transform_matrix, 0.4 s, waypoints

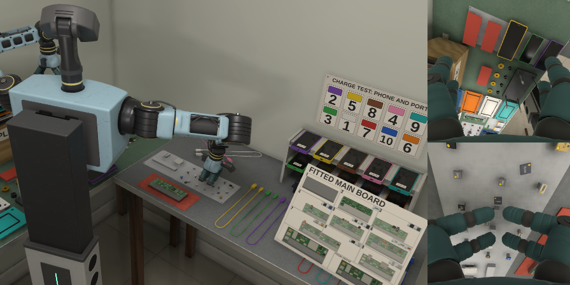R 405 -363 868, 2 14 -99, -98 18 0, 8, tips 19 -12 109, 19 12 110, -19 12 109, -19 -12 109. L 418 319 1177, 0 0 -100, 0 -100 0, 112, tips 19 66 131, 19 -66 131, -19 -66 131, -19 66 131. Base. Camera -1015 -670 1982, 83 18 -53, 25 -96 7
right matrix: -0.178 -0.984 0.023 0.405 -0.974 0.179 0.137 -0.363 -0.139 0.002 -0.990 0.868; gripper: 0.008; thumb: 0.019 -0.012 0.109; index: 0.019 0.012 0.110; middle: -0.019 0.012 0.109; ring: -0.019 -0.012 0.109
left matrix: 1.000 0.000 -0.002 0.418 0.000 -1.000 -0.001 0.319 -0.002 0.001 -1.000 1.177; gripper: 0.112; thumb: 0.019 0.066 0.131; index: 0.019 -0.066 0.131; middle: -0.019 -0.066 0.131; ring: -0.019 0.066 0.131
base: 0.000 0.000 0.000

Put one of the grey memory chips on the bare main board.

right matrix: -0.197 -0.980 0.030 0.407 -0.970 0.199 0.137 -0.363 -0.140 -0.002 -0.990 0.845; thumb: 0.019 -0.012 0.110; index: 0.019 0.012 0.109; middle: -0.019 0.011 0.109; ring: -0.019 -0.012 0.110
left matrix: 1.000 0.000 -0.003 0.418 0.000 -1.000 -0.001 0.320 -0.003 0.001 -1.000 1.177
